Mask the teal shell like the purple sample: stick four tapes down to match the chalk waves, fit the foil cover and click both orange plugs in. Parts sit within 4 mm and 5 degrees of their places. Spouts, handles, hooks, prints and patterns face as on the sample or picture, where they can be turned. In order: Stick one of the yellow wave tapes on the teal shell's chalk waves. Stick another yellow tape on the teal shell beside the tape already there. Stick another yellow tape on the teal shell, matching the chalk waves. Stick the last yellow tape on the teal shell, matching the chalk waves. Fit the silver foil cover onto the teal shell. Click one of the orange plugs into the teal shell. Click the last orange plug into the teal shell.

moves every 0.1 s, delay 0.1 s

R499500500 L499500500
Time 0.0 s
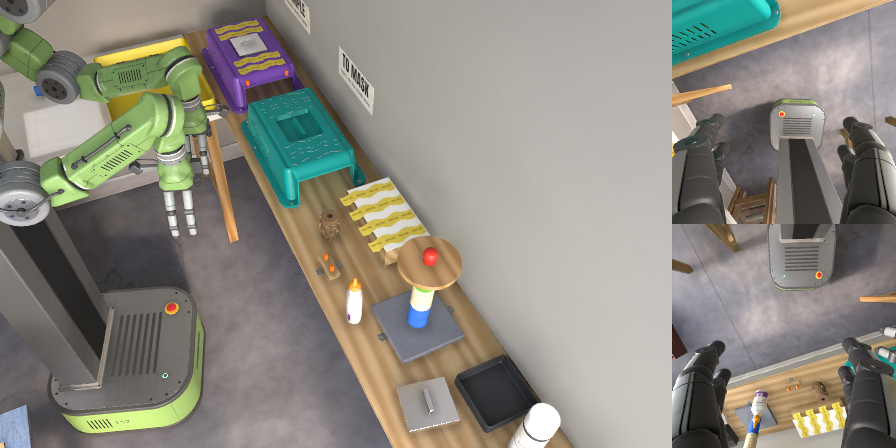C550 R420736465500600500491500600126t518426647i518574647m482574647r482426647e352701443 L416752527500600500509500400126t518574647i518426647m482426647r482574647e342705540

B504501504
B513504514
B525509527
L503501502 B537514540
B547518550
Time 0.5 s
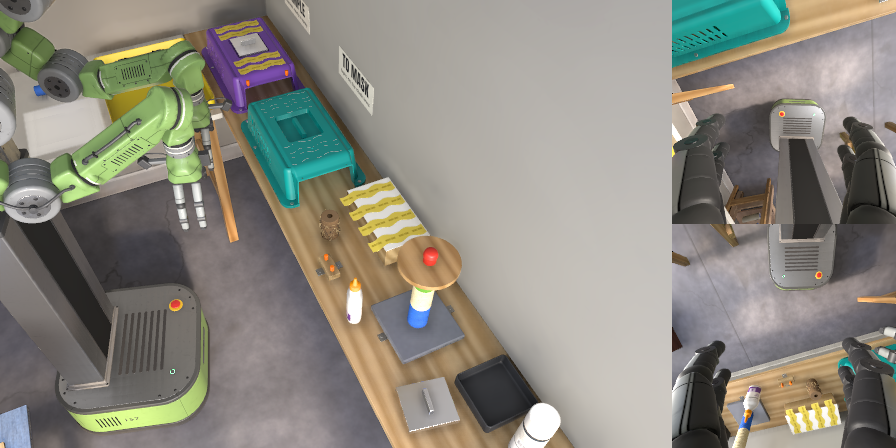C550 R426736472501600501486499599126t518426647i518574647m482574647r482426647e359701446 L419752533501600501514500401126t518574647i518426647m482426647r482574647e345705543

B552520556
B554521558
B551520556
B546518550
B537514540
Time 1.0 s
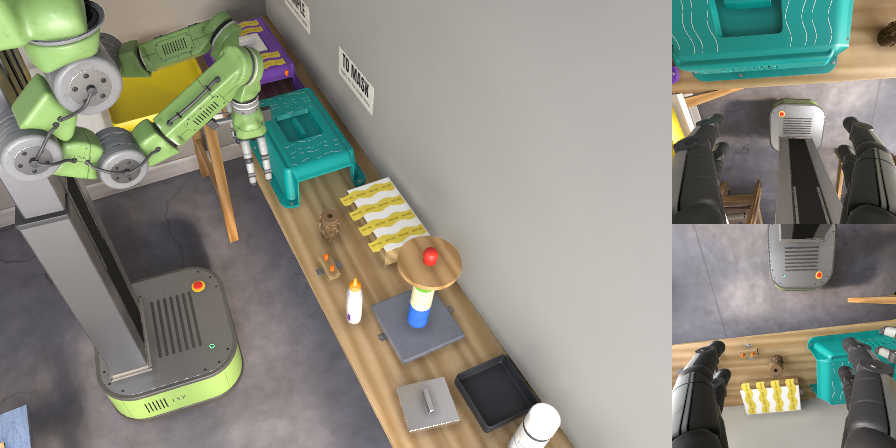C550 R455737508499600500467500594126t518426647i518574647m482574647r482426647e391701466 L436753566499600500534500406126t518574647i518426647m482426647r482574647e358705559

B526510528
B512505515
hold
hold
hold
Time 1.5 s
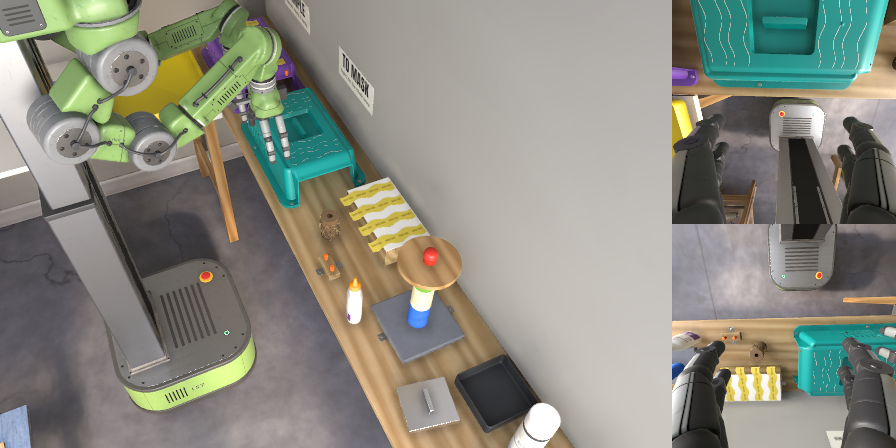C550 R461736521500600500460500592126t518426647i518574647m482574647r482426647e403701477 L438752578500600500540500408126t518574647i518426647m482426647r482574647e362705567

hold
hold
hold
hold
hold
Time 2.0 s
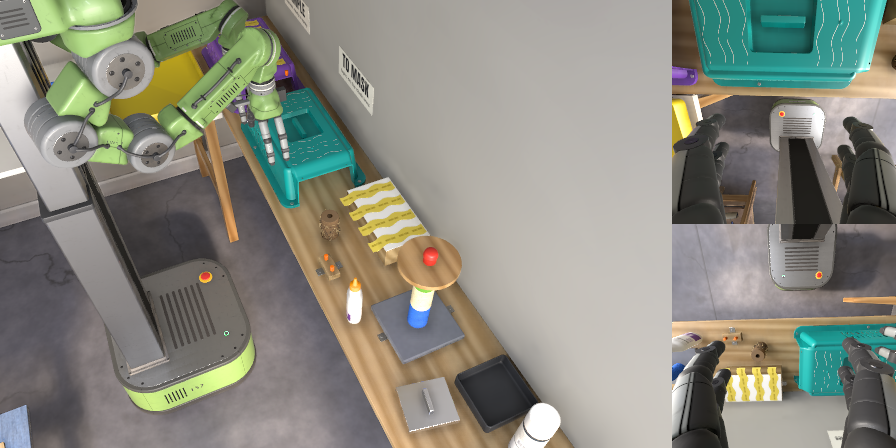C550 R462736521500600500460500592126t518426647i518574647m482574647r482426647e404701478 L438753578500600500540500408126t518574647i518426647m482426647r482574647e363705567

hold
R503499500501495497500t500501500i500499500m500499500r500501500e500499500 L509491500501500497500e508504501
R509500502501490494500t500507500i500494500m500494500r500506500e500498500 L522484504501500494500e517505503
R514500503502487492500t500512500i500488500m500488500r500512500 L530477513501498492500
R516499504503485491500t500511500i500489500m500489500r500511500 L531474524502495491500
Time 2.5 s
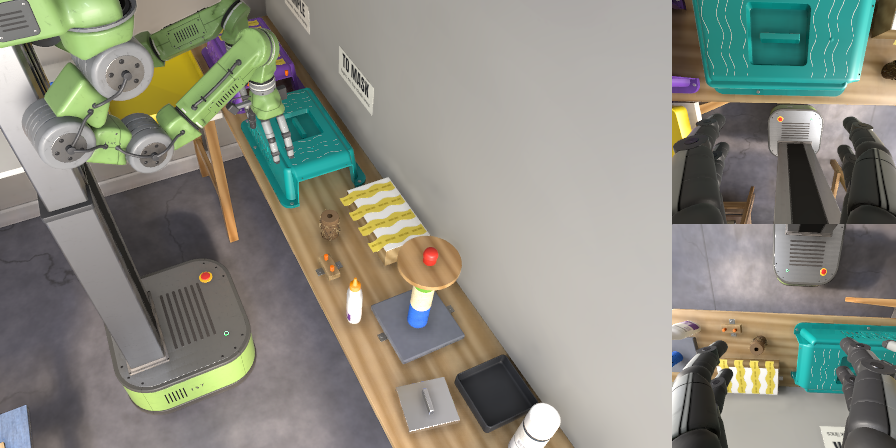C550 R464736521505600501452501588122t518431647i518569647m482569647r482431647e403701477 L443748579505600501540499408126t518574647i518426647m482426647r482574647e366707568

R517498504503484490500t500508499i500490499m500490499r500510499 L523476536502491492500
R516498504502484490500t500506500i500489500m500489500r500511500 L513480545503488493500
R515495503501483491500t500505500i500489500m500489500r500511500 L507482550503487494500
R514492503500482492500t500506500i500488500m500488500r500512500 L505482551503487494500
R514490503500482493500t500507500i500489500m500489500r500511500 L504482551502486494500
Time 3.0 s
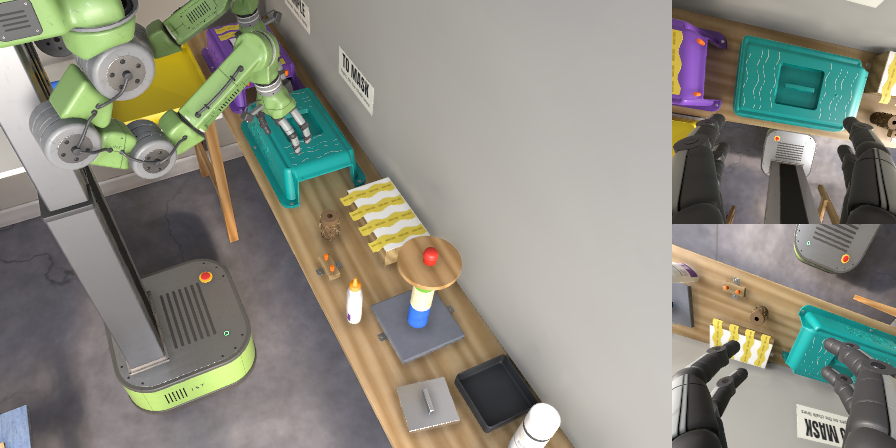C550 R473735523519598508429508570091t518444647i518551647m482551647r482449647e404705477 L454737600517598506556496417126t518574647i518426647m482426647r482574647e375705571

R515488503499483494500t500508500i500489500m500489500r500511500 L501482551502486494500
R515485503499482494500t500508500i500495500m500495500r500505500 L494482550503486496500
R515483503498482495500t500509500i500495500m500495500r500505500 L486483548503485497500
R514483503498482495500t500509500 L476484544502485498500
R514482503498482495500t500501500i500492499m500492499r500508499 L468484541501485498500
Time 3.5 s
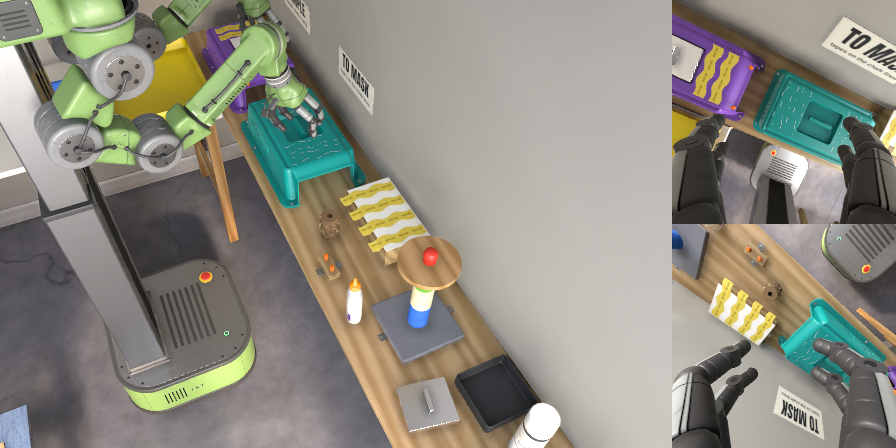C550 R482728525525596513412517543066t518457647i518539647m482539647r482461647e407703480 L452728626522596514575493434126t518574647i518426647m482426647r482574647e381703578

R514482502498482495500t500513498i500476495m500476495r500524495 L464485539501485499500
R514483502498482495500t500504500i500496500m500496500r500504500 L463486537501486500500
R514483503498482494500t500501500i500508501m500508501r500492501e506495503 L462486537501486501500e498497513
R515484503498482495500 L462487536500486501500
R516485503497482495500 L460488534500485501500
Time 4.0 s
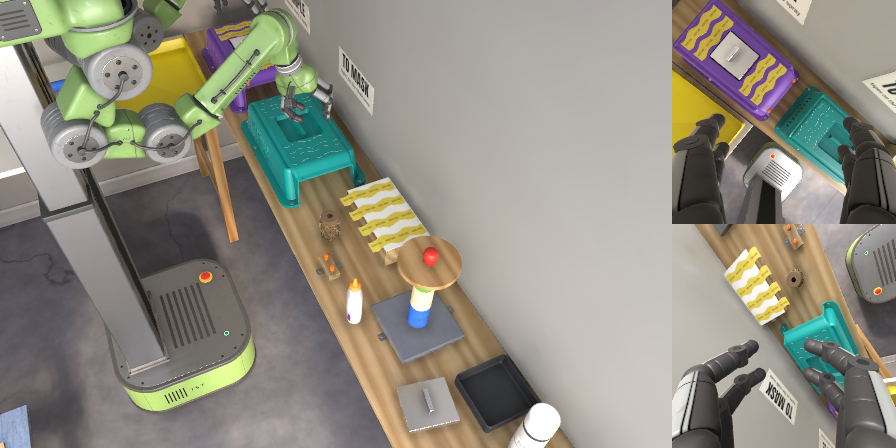C550 R489719527529594519404527511053t518464646i518533646m482533646r482467646e412699482 L433721647519596520589492456126t518574647i518426647m482426647r482574647e378700584

R517487503497482495500t500499500 L457490532500485501500
R518492504498481496500e508496504 L454492528501485501500e492499510
R521498504498482496500 L451494524501485500500e491502508
R524507504498483497500 L449497520501485500500e489502505
R525514504498484498500 L448499517500486501500
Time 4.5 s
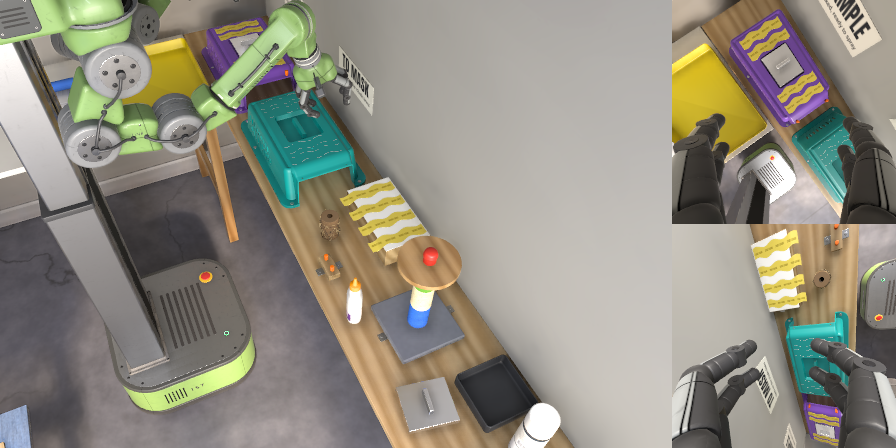C550 R500715530528593523408533479059t518462646i518538646m482538646r482462646e420695485 L410717663513596524598492481126t518574647i518426647m482426647r482574647e375699589

R520514504499487499500 L449499516500486501500
R515510503500491499500 L449499516500485501500
R507506501 L450500516500486501500
R501502499500499499500 L454500515501487501500
L463499511501490501500
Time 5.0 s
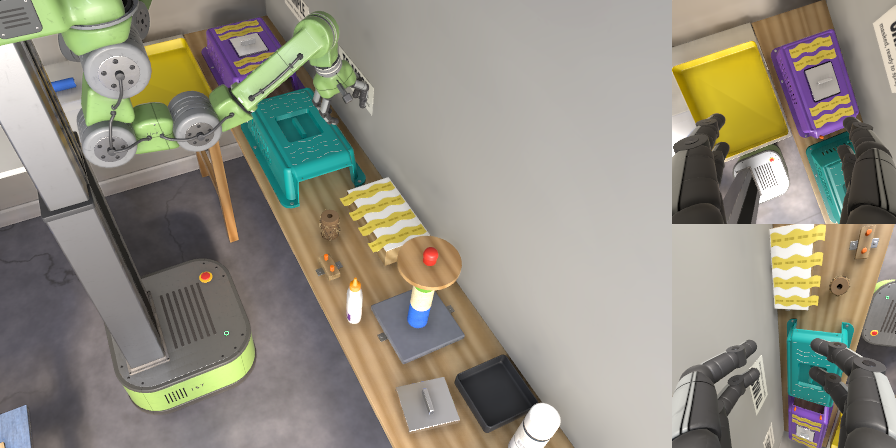C550 R508721531525593527414534463059t518462646i518538646m482538646r482462646e428696487 L384717673506596526600492506126t518574647i518426647m482426647r482574647e368698592

L473498507500492500500
L486499503500496500500
hold
hold
hold
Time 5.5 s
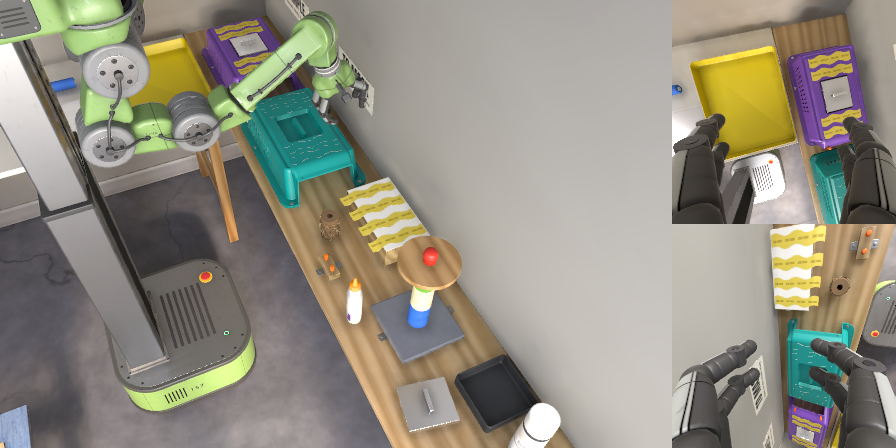C550 R508721531526593526414534463059t518462646i518538646m482538646r482462646e428696487 L375717676504596527599492515126t518574647i518426647m482426647r482574647e366698594

hold
hold
L498499498
R498499498 L498498498
hold
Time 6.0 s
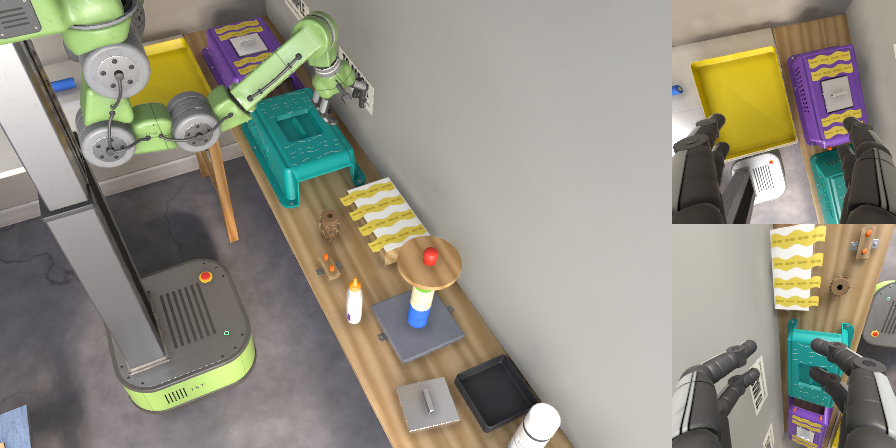C550 R508721531526593526414534463059t518462646i518538646m482538646r482462646e428696487 L375717676503596527599492515126t518574647i518426647m482426647r482574647e366698594

R499499498
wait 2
R499500499 L500500499
R499504499e501504500 L499504499e500505500
R499509499e501510500 L499509499e500510500
R500514499e501515500 L499514498e500515500
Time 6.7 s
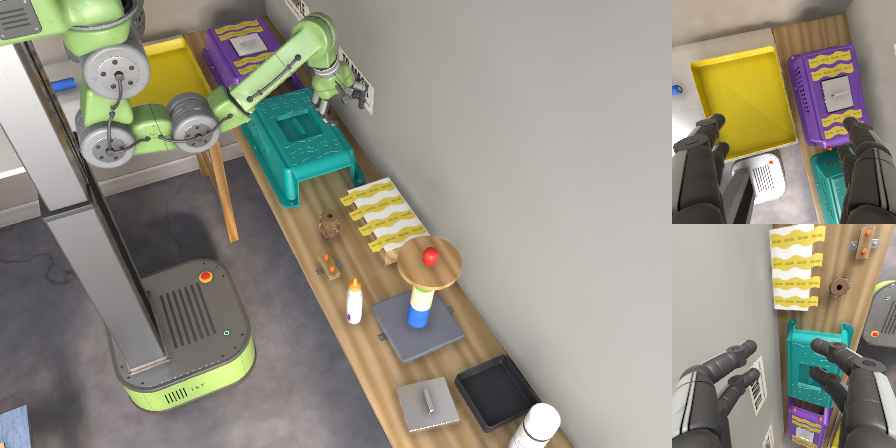C550 R508722531526593526414534463059t518462646i518538646m482538646r482462646e427696487 L375718676503596527599492515126t518574647i518426647m482426647r482574647e366699594

R500518499e501519500 L500518499e501519500
R500523499e500522500 L500523499e500523500
R499527499e499525500 L500527499e500526499
R499527499e499526500 L499527498e500526499
R499526498e500525500 L499525498e500525500
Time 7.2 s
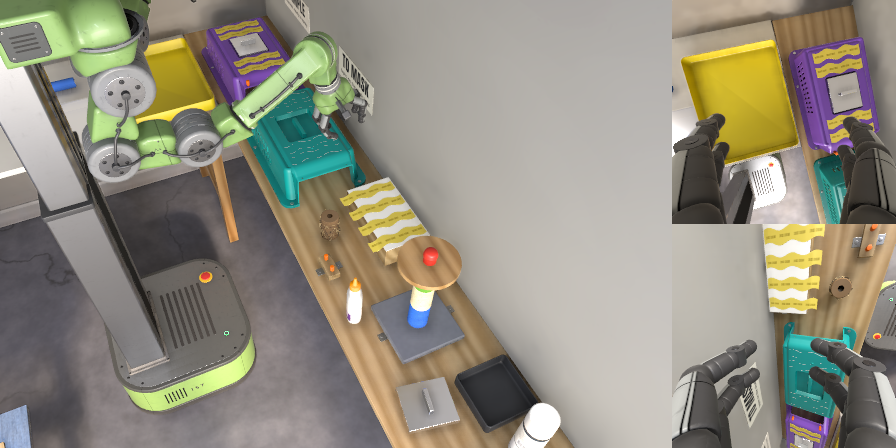C550 R508734531526593526414534463059t518462646i518538646m482538646r482462646e427707487 L375730676503596527599492515126t518574647i518426647m482426647r482574647e366709594

R499523498e500523500 L499522499e500523501
R499521499e501522500 L499521499e501522501
R499521499e501522500 L500521499e500522500
R500521499e501522500 L500520499e500522500
R500521499e501522500 L499521499e500522500
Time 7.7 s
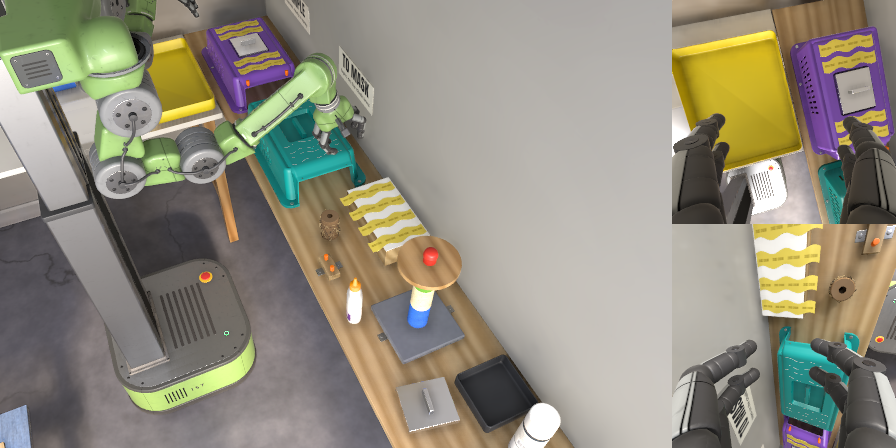C550 R508746531526593526414534463059t518462646i518538646m482538646r482462646e427719487 L375742676503596527599492515126t518574647i518426647m482426647r482574647e366722594

R499522499e501522500 L499521499e500523500
R499523499e500523500 L499522499e500523500
R499521499e501522500 L500520499e501522500
R500520499e501522500 L500521499e500522500
R500520499e501522500 L500521499e500522500
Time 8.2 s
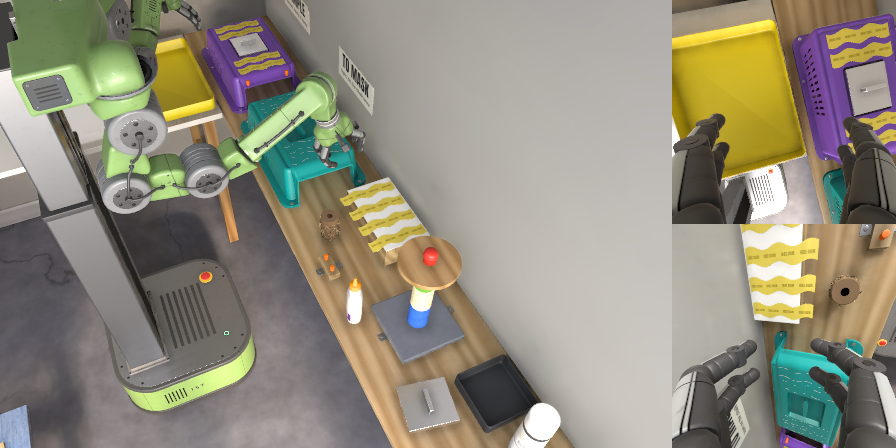C550 R508758531526593526414534463059t518462646i518538646m482538646r482462646e427731487 L375754676503596527599492515126t518574647i518426647m482426647r482574647e366733594

R499521499e500522500 L499521499e500522500
R499522499e500522500 L499521499e500522500
R499522499e500522500 L499522499e500522500
R499521498e500522500 L499521499e500522500
R500521499e501521500 L499520499e500522500
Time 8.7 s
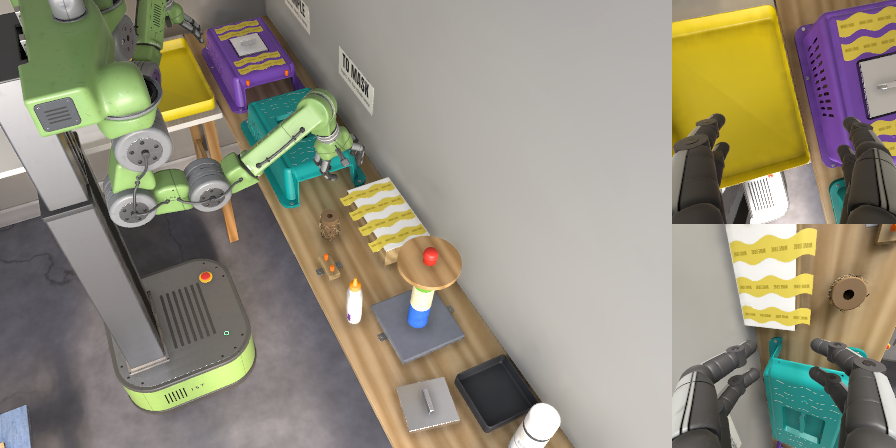C550 R508769531526593526414534463059t518462646i518538646m482538646r482462646e427742487 L375765676503596527599492515126t518574647i518426647m482426647r482574647e366745594

R500521499e501521500 L500520499e500521500
R499520499e501520500 L500519499e501520500
R499516499e501519500 L500516499e500518500
R499512499e502516501 L499512499e501516502
R500507499e502510501 L499507499e500510501
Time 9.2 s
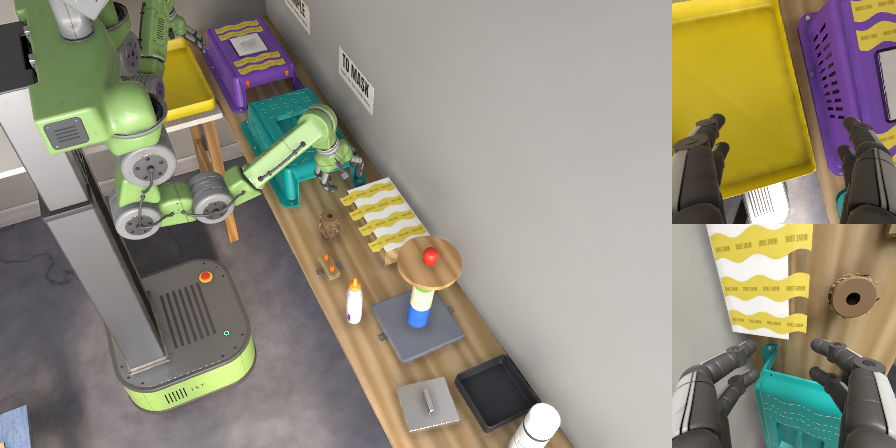C550 R508779531526593526414534463059t518462646i518538646m482538646r482462646e427753487 L375775676503596527599492515126t518574647i518426647m482426647r482574647e366755594

R500502499
hold
hold
hold
R501511500
R502522501e499515501
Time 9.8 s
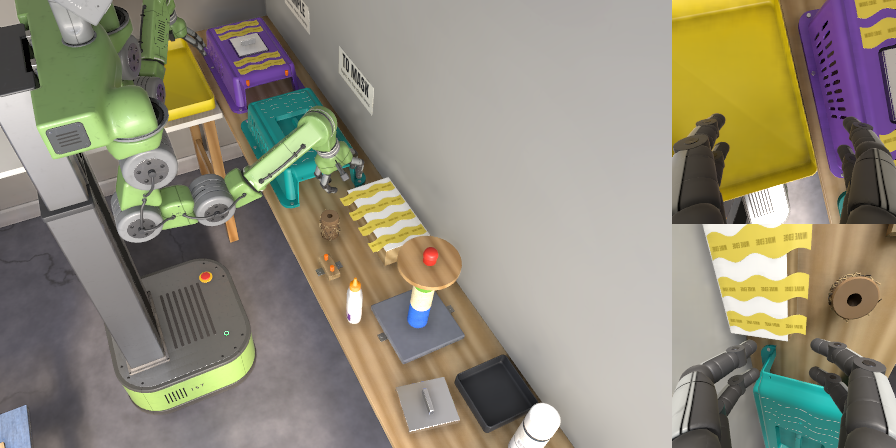C550 R508780531526593526414534463059t518462646i518538646m482538646r482462646e428756487 L375776676503596527599492515126t518574647i518426647m482426647r482574647e366758594

R502528502
R502528502
R502527502
R503527502
R506518503500499500500
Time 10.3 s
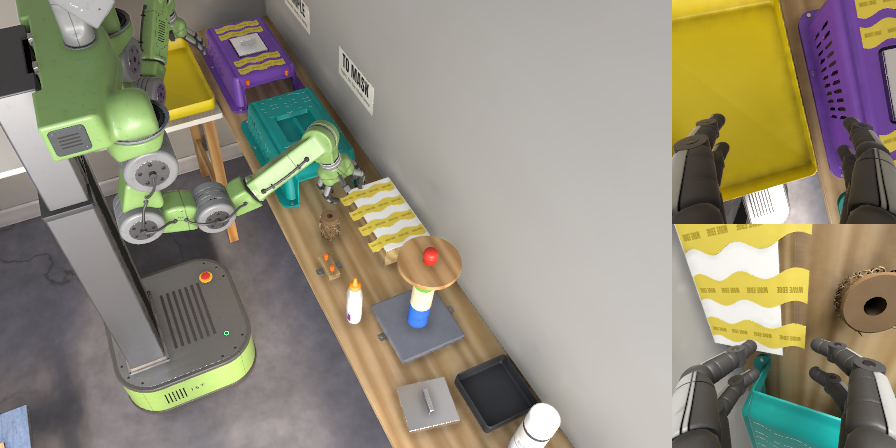C550 R509793532525593526414534463059t518462646i518538646m482538646r482462646e427762487 L375776676503596527599492515126t518574647i518426647m482426647r482574647e366758595

R509509504
R507502503
hold
hold
hold
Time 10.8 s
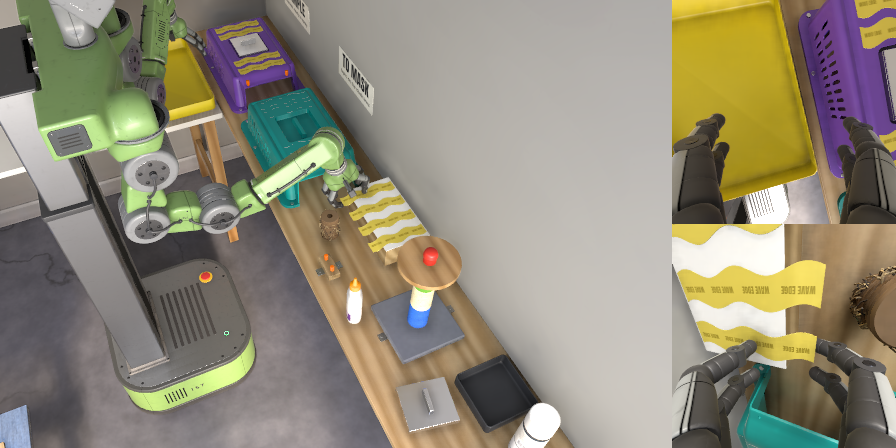C550 R512799534525593526414534462059t518462646i518538646m482538646r482462646e429764488 L375777676503596527599492515126t518574647i518426647m482426647r482574647e366758595

R499499498t500505500i500495500m500495500r500505500
R498498498
R498498498500501499500t500505500i500495500m500495500r500505500
R497498498t500505500i500495500m500495500r500505500
R497498498t500505500i500495500m500495500r500505500
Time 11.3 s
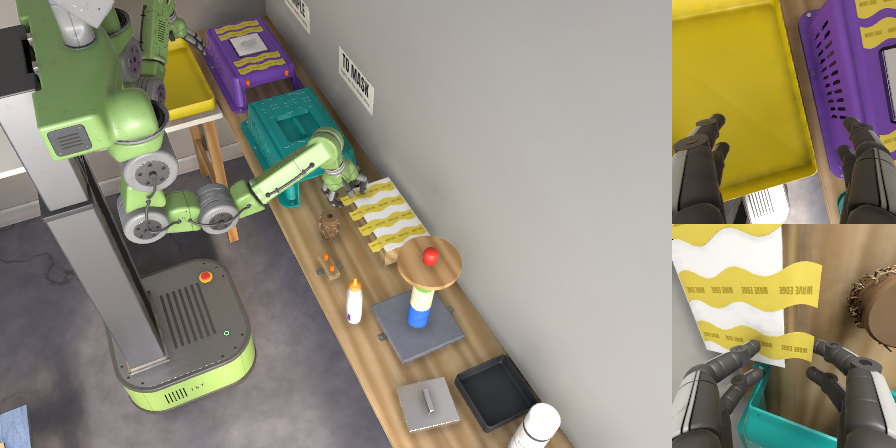C550 R512798534526593526414534462050t518467646i518534647m482534647r482466647e428764488 L375777676503596527599492515126t518574647i518426647m482426647r482574647e366758595

R498497498t500505500i500495500m500495500r500505500
R498498498t500505500i500495500m500495500r500505500
R498498498t500505500i500495500m500495500r500505500
R498498499t500505500i500495500m500495500r500505500
R498498499t500505500i500495500m500495500r500505500
